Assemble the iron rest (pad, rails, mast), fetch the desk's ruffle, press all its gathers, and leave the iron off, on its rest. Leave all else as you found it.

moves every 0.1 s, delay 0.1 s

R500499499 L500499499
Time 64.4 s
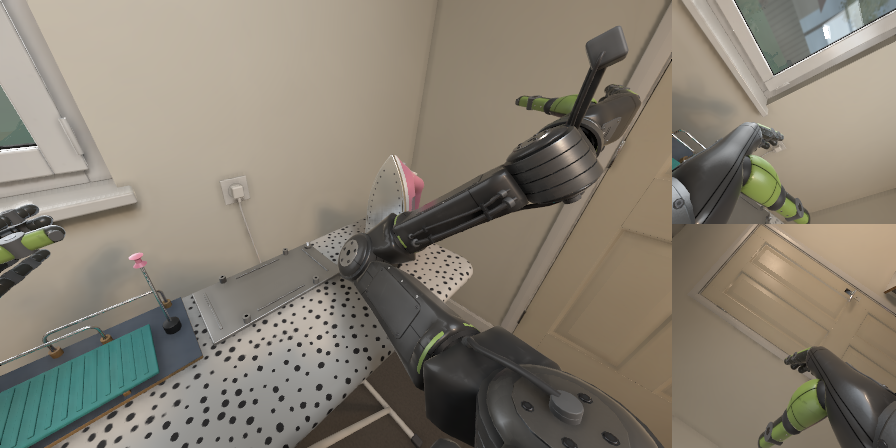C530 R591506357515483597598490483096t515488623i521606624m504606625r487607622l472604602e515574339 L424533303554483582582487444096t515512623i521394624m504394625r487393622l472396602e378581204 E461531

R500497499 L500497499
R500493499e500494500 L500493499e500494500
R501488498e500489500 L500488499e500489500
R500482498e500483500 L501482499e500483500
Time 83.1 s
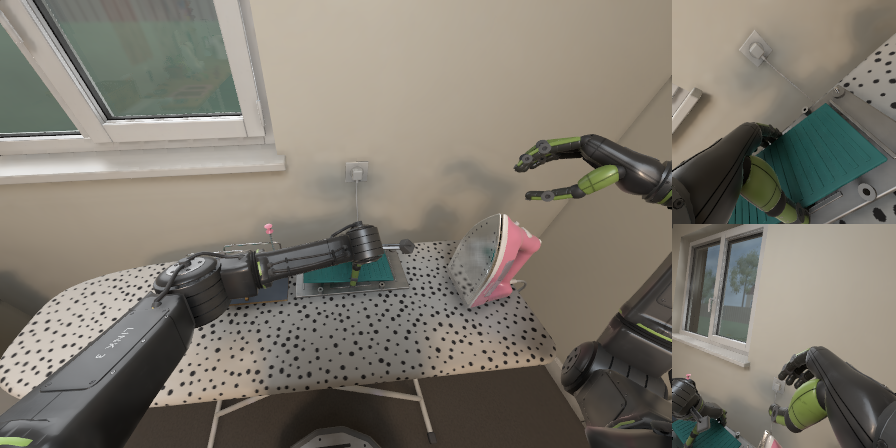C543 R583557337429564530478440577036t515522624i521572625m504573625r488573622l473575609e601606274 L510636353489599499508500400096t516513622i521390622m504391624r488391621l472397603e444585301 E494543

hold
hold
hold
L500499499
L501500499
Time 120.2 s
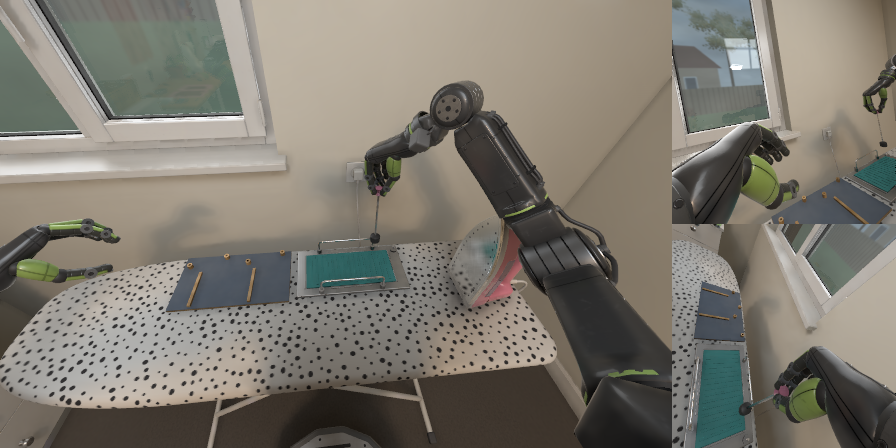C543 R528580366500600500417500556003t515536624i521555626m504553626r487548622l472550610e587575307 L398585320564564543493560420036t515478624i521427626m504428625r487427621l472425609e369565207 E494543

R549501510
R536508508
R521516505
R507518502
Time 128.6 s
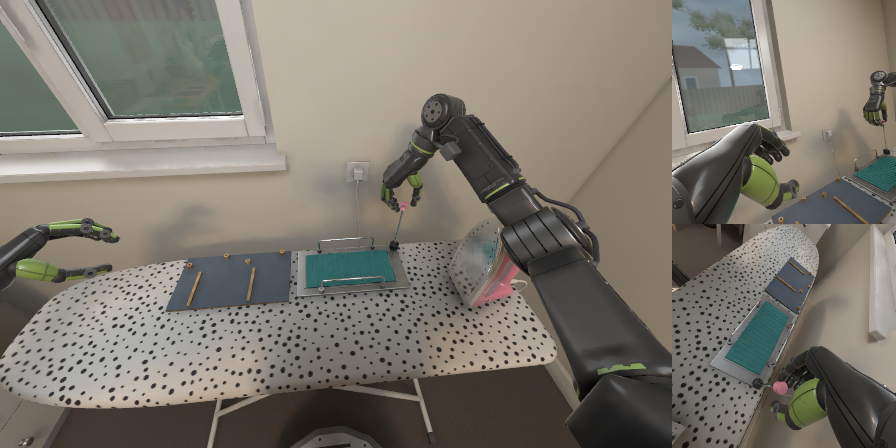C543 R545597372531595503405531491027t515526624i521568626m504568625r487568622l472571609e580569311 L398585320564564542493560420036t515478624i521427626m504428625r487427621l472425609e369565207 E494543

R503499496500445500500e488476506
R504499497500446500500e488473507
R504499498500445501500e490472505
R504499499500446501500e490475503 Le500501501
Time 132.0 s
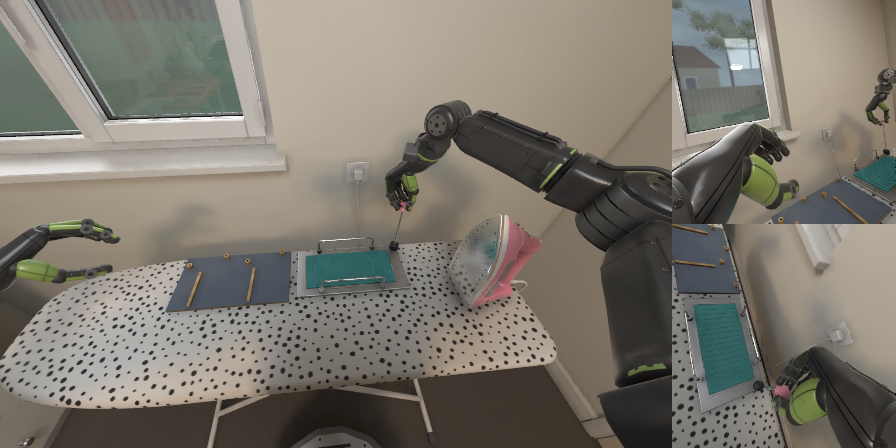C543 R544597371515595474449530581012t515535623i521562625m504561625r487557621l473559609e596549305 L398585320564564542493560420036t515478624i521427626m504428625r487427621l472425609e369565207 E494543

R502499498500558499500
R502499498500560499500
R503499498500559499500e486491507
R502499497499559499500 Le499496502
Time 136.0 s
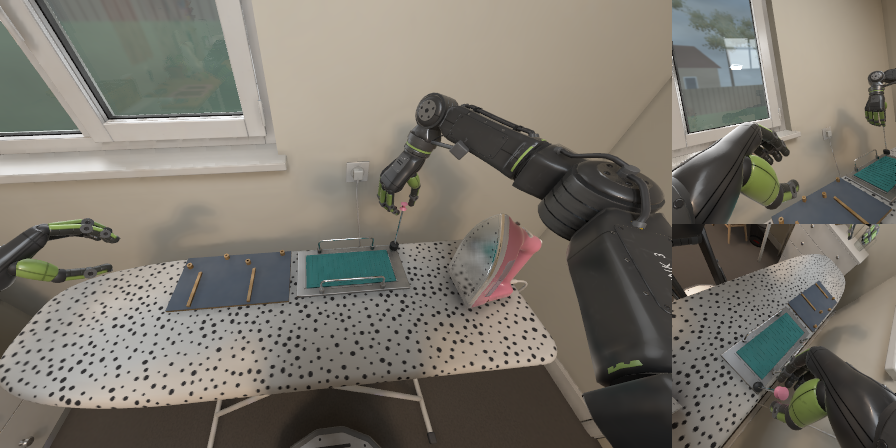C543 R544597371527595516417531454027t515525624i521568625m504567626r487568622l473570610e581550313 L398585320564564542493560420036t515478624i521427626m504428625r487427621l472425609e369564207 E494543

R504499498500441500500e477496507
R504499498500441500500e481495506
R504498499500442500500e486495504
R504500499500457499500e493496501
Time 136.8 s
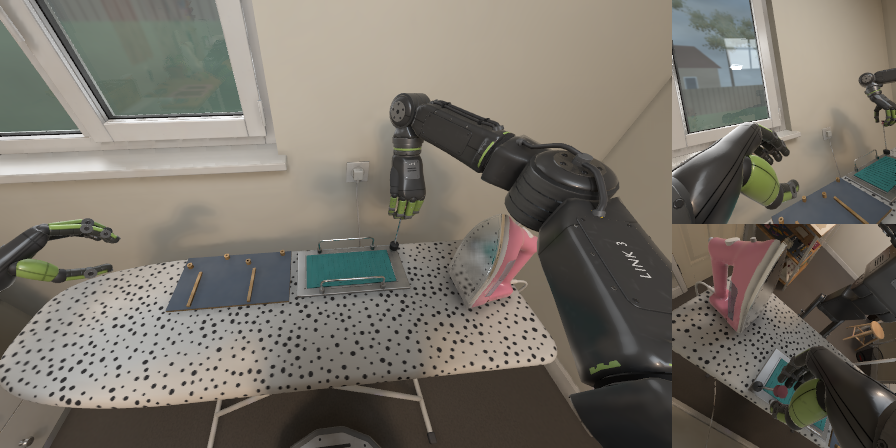C543 R544597371497595531510531405027t515525624i521568625m504567626r487568622l473570610e573548315 L399585320564564543493560420036t515478624i521427626m504428625r487427621l472425609e369564207 E494543

R501499500t500502500i500498500m500499500r500495500l500495500
R501498501t501505499m500498499r500493500l500493500
R501498501t500505500i500495500m500495500r500496500l500496500
Rt500505500i500495500m500495500r500495500l500494500
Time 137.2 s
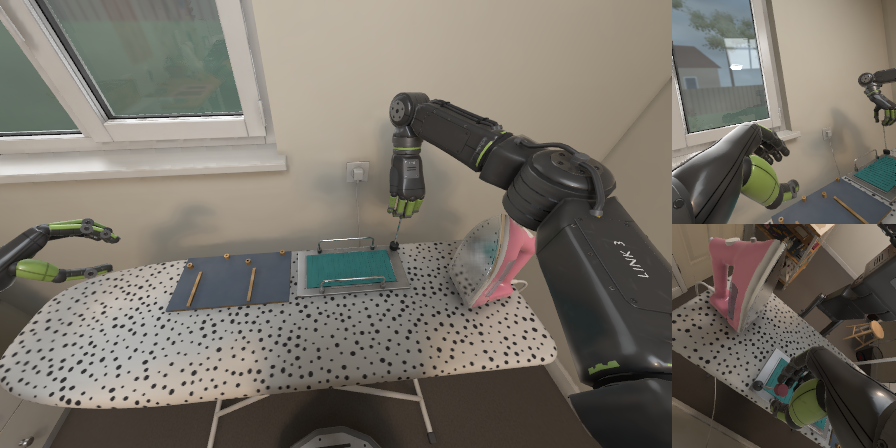C543 R544597372497595531510531405021t515529624i521566626m504565625r487563622l473565610e572548315 L398585320564564542493560420036t515478624i521427626m504428625r487427621l472425609e369564207 E494543

Ri500499500m500495500r500495500l500494500
R501499499500500501500t500504500m500495500
Rt500504500m500495500r500495500l500494500
Rt500504500m500495500r500495500l500494500
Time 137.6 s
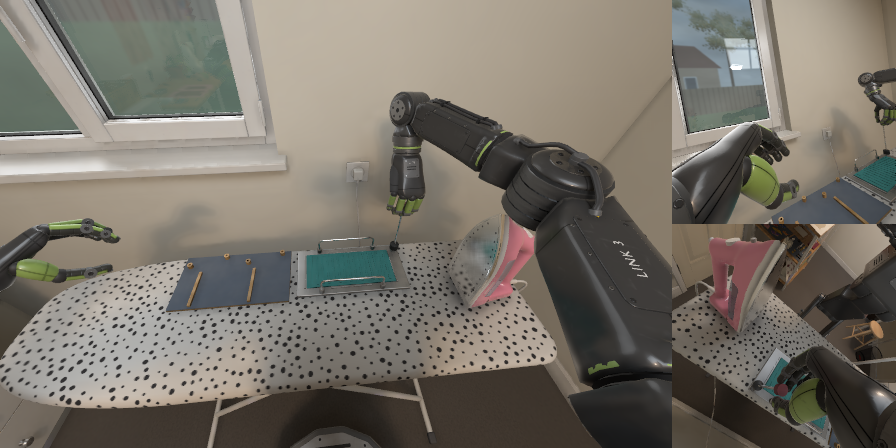C543 R544597372496595531509531405015t515533624i521566626m504560626r487558622l472559610e572548315 L398585320564564543493560420036t515478624i521427626m504428625r487427621l472425609e369564207 E494543

Rt500504500m500494500r500495500l500494500
Rt500499500m500494500r500495500
Rt500499500m500493500
Rt500504499i500496499m500498499r500501500l500503499
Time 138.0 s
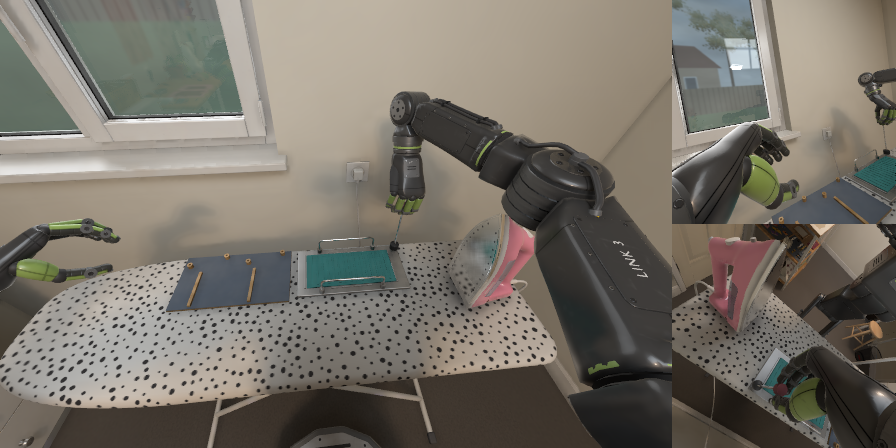C543 R544597372496595531509531405012t515534625i521566626m504555627r487552622l472553610e572548315 L399585320564564543493560420036t515478624i521427626m504428625r487427621l472425609e369564207 E494543

Rt500510498i500494499m500499498
Rt501514496i500492498m500499498
Rt501510497i500493498
R501500499500504500500t501508497
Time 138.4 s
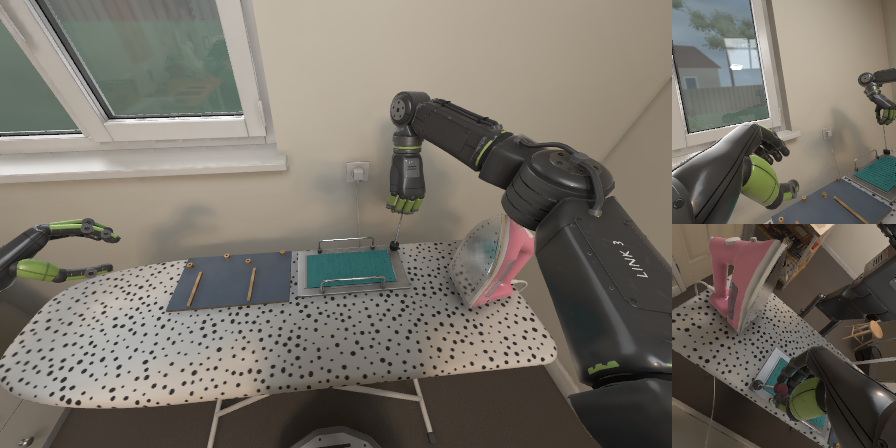C543 R544597372496595531509531405007t515537624i521566626m504553625r487554622l472556609e572548315 L399585320564564542493560420036t515478624i521427626m504428625r487427621l472425609e369564207 E494543

R501500499500524500500t502508497i500492498
R500500499500547499500t502507498i500493499
R500500499501558499500i499494499m500501500
R500500499501560500500i499494498e519502496
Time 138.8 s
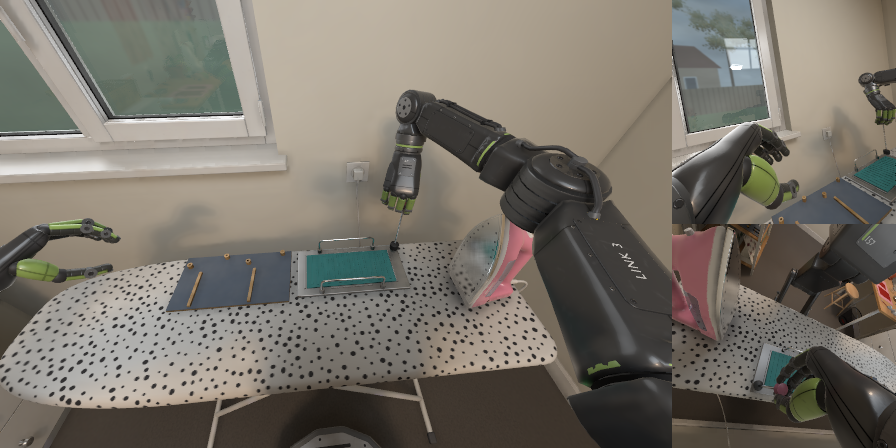C543 R545597372515595527456531416007t513536624i522565626m504552624r487554622l472556609e574550315 L399585320564564542493560420036t515478624i521427626m504428625r487427621l472425609e369564207 E494543

R500500499501559501500t504510497i499493498
R500500500501560500500t504512496m501500500
R501500500501561500500t505512496e528501490
R501500499501560500500
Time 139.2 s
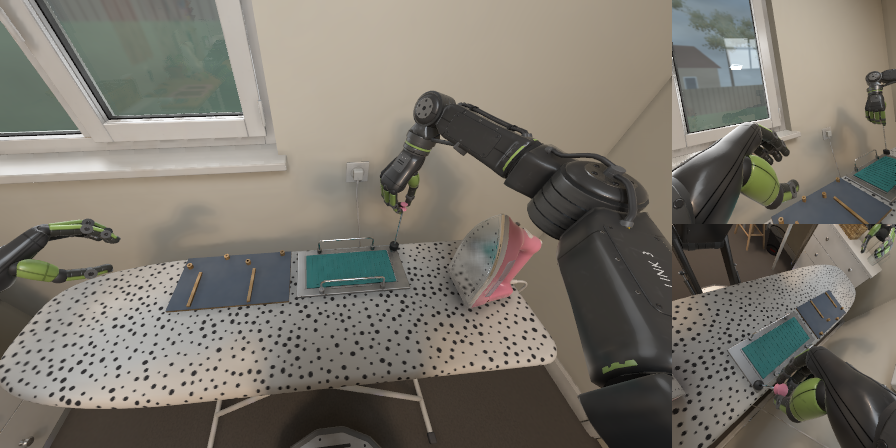C543 R545597372531595505407531482007t514536624i521565625m504552624r487554622l472556609e585550311 L398585320564564542493560420036t515478624i521427626m504428625r487427621l472425609e369564207 E494543

R501500499501559500500i499493498e526494487
R501500499501560500500
R500500498501559500500
R500500498500557500500
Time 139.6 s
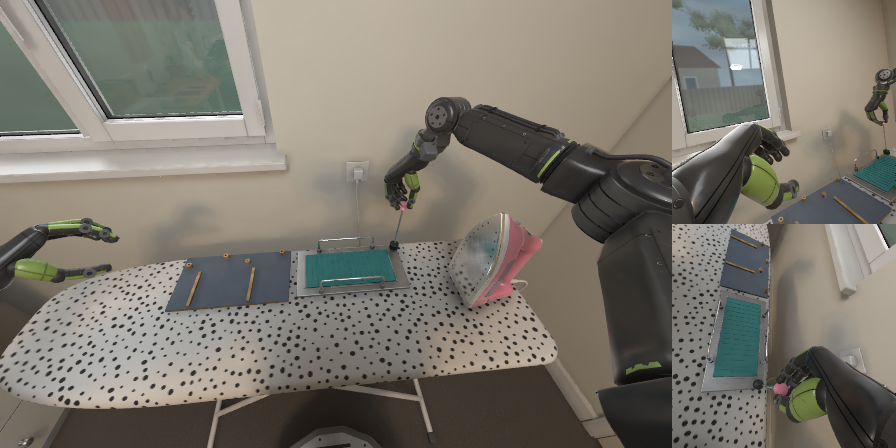C543 R545596371526595483421531553007t515536624i521565625m505552624r487554622l472556609e592548307 L398584320564564543493560420036t515478624i521427626m504428625r487427621l472425609e369564207 E494543

R500500498500557500500e506488495
R500500498500558499500 L500499499
R500499498500558499500
R500500498500559499500
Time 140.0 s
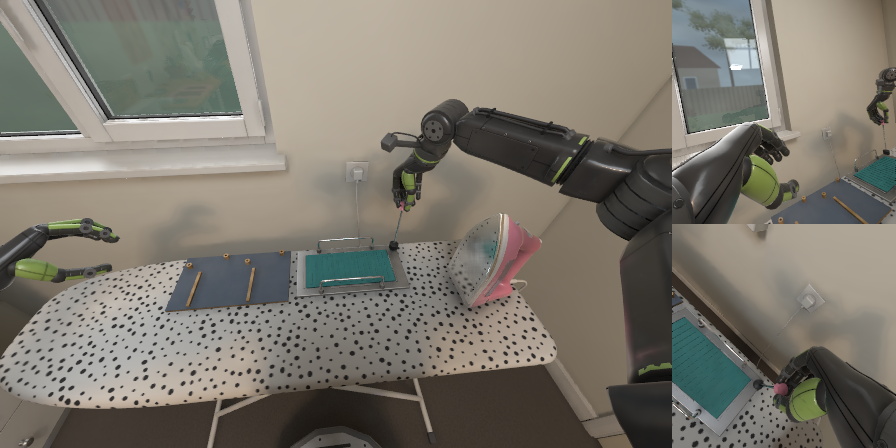C543 R545597371503595469488531594007t515537624i521565625m505552624r487554622l472556609e596544304 L398584320564564542493560420036t515478624i521427626m504428625r487427621l472425609e368564207 E494543

R500500498500559499500e485489507
R500499499500560499500
R500499498500560499500
R500500498499560499500t505511497i499491498
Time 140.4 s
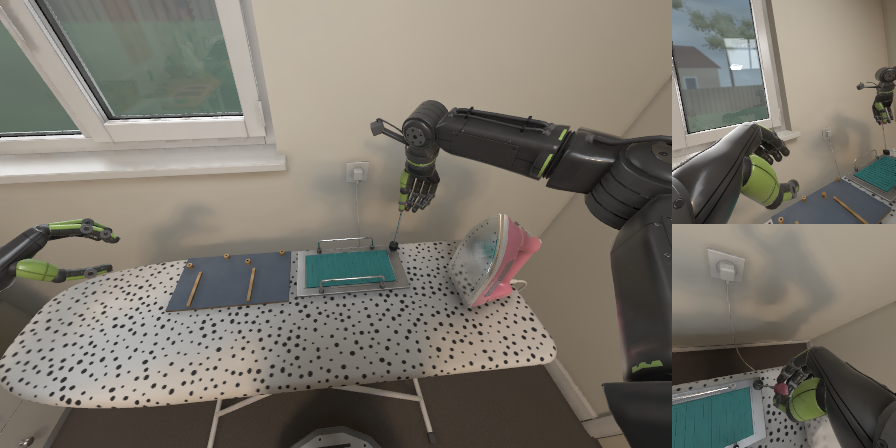C543 R544597371475595481573531561007t515537624i521565626m505553624r487554622l472556609e589540308 L398585320564564543493560420036t515478624i521427626m504428625r487427621l472425609e369564207 E494543

R500499497499559499500e474498511
R500499497499560499500
R501499497500559499500
R501499497500558500500
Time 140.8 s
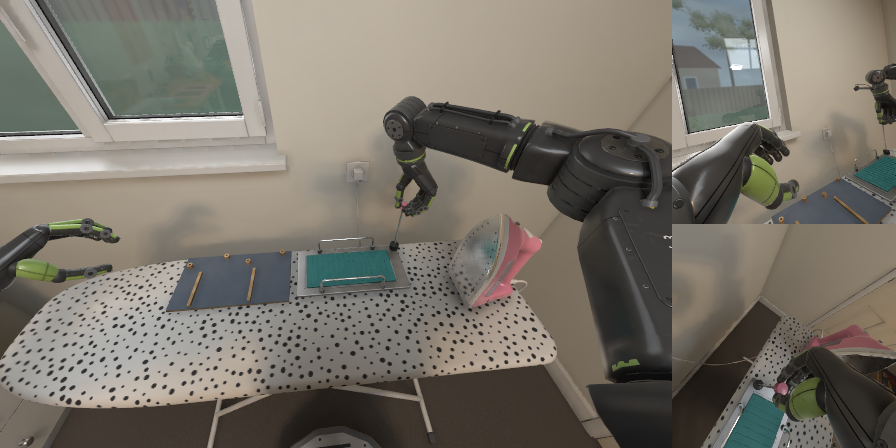C543 R544597371469595503595531492007t516537624i521566626m505553624r487554622l472556609e582540311 L398585320564564543493560420036t515478624i521427626m504428625r487427621l472425609e369564207 E494543

R501499498500541500500
R501499499499517500500
hold
R502499499
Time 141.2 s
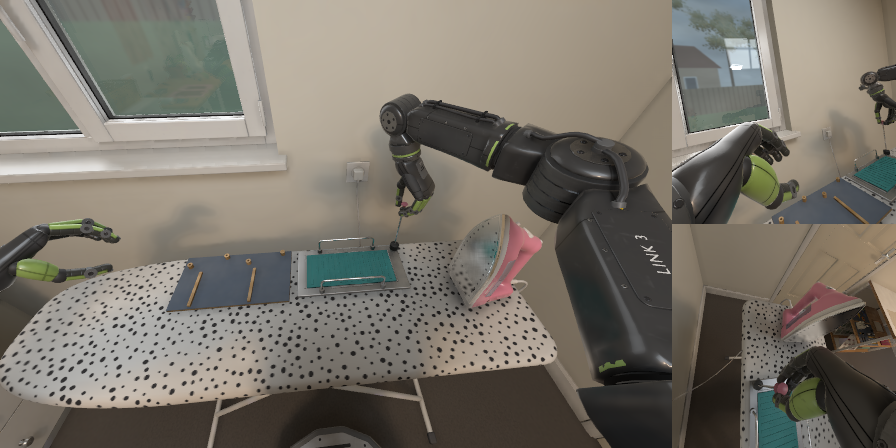C543 R544597371474595516581531449007t516537624i521566626m505553624r487554622l472556609e576543313 L399585320564564542493560420036t515478624i521427626m504428625r487427621l472425609e369564207 E494543

Rt503508497i500493498m500499499
Rt501504499i500497499e500497499
R502499500500498501500t500499500i500501500m500501500r500501500l500501500
R503499500500494501500t500497500i500503500m500503500r500503500l500503500
R504500500500489500500t500495500i500505500m500505500r500505500l500505500
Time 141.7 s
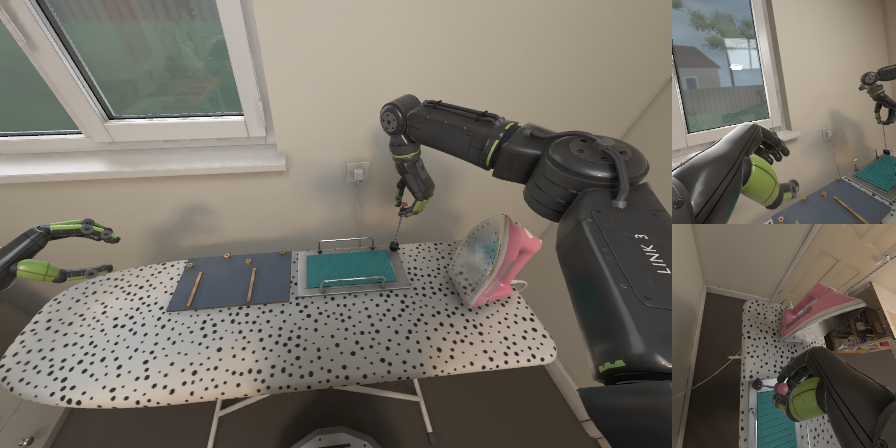C543 R544597371473595515582531452009t516536624i521568626m505553624r487555622l472557609e576542313 L399585320564564543493560420036t515478624i521427626m504428625r487427621l472425609e369564207 E494543

R504499501501473500500t500489500i500508500m500511500r500513500l501509500
R504499502501454501500t500491500i500505500m500515501r500512500l500511500
R505499502500443501500i500499500m500519502e520494492
R502499501500441500500i500494499m500517502l500505500e519495492
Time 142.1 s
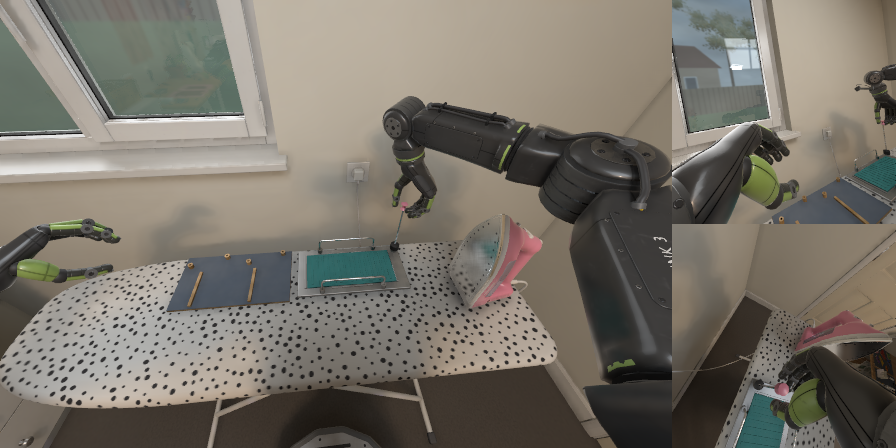C543 R545597372468595501595532496027t515527624i521574626m504563623r487567622l473567609e581542312 L399585320564564542493560420036t515478624i521427626m504428625r487427621l472425609e369564207 E494543

R499499501500441500500m500506501
R498499501500440500500i500497500m500497501e519499491
R498499500500442501500
R498498499500442501500m500495500
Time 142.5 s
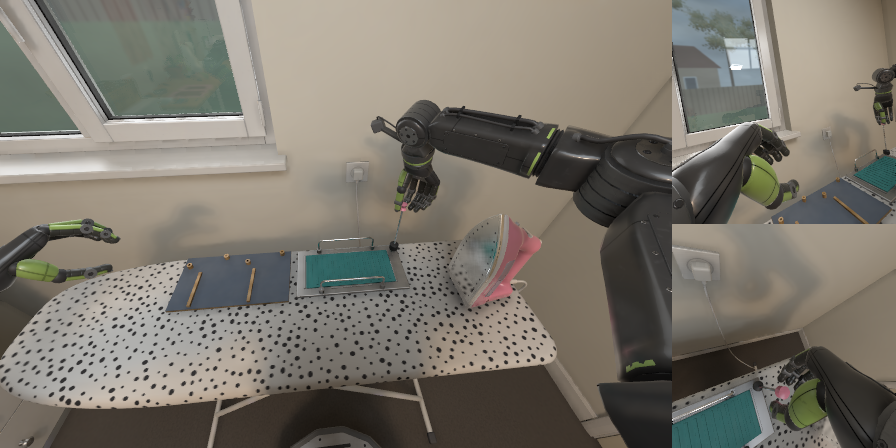C543 R544597372479595477563531571029t516525624i521568625m504571625r487569622l473570609e589540308 L398585320564564542493560420036t515478624i521427626m504428625r487427621l472425609e369564207 E494543

R499499499500441501500
R499499498500442501500e510508496
R499500498500442501500
R498499498500443501500
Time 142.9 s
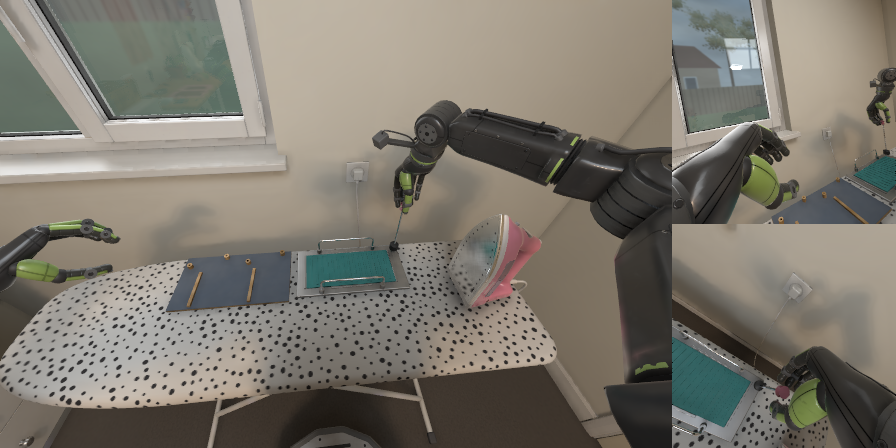C543 R544597371504595469486532594027t516525624i521568626m504568625r487569622l473570609e595544305 L398585320564564542493560420036t515478624i521427626m504428625r487427621l472425609e369564207 E494543

R499500497500444500500e497508502
R500499497501444501500
R500499496500443501500
R501499496500442500500
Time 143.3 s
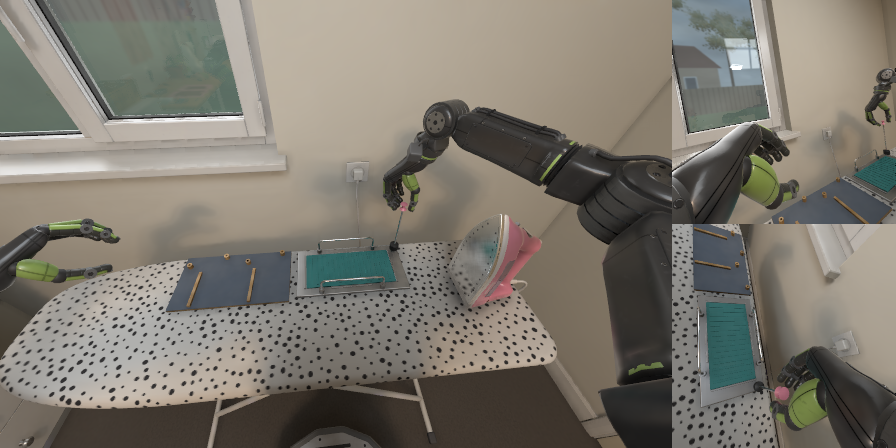C543 R544597371527595485416531544027t516525624i521568626m504568625r487569622l473570609e592548307 L398585320564564543493560420036t515478624i521427626m504428625r487427621l472425609e369564207 E494543

R501499496500441500500
R502499497500441501500e475501512
R503499497500441501500
R503498497500441500500
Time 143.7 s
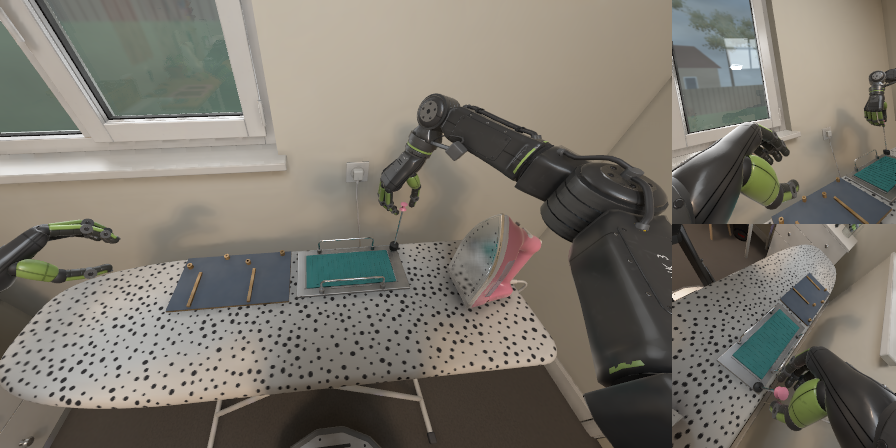C543 R544597371528595512412530464027t516525624i521568626m504568625r487569622l473570609e583550312 L398585320564564542493560420036t515478624i521427626m504428625r487427621l472425609e369564207 E494543

R503500497500440500500
R504499498500441500500e476496508
R504499499500441500500e481494505
R504498499500442500500e486494504
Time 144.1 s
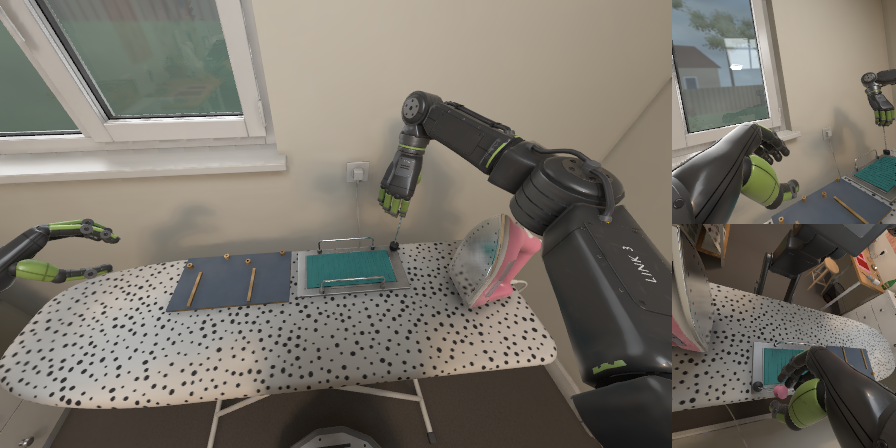C543 R544597371508595530473531409027t516525624i521568626m504568625r487569622l473570609e574549314 L398585320564564542493560420036t515478624i521427626m504428625r487427621l472425609e369564207 E494543

R504499499500457500500e493497502
R502500499500480500500e496499501
hold
hold
